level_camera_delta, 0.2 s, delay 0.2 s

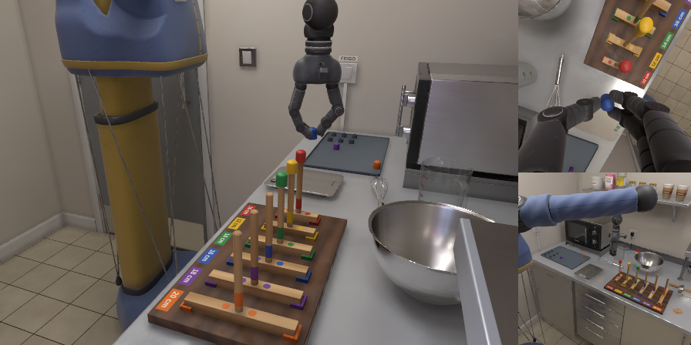R 135 257 918, 1 100 2, -100 1 2, 9, tips 0 -16 175, 15 16 178, -15 16 177. Base. Camera 498, 0 38 93, 100 0 0

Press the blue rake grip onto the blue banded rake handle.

R459486406499500500491t500529484i500475488m500477489
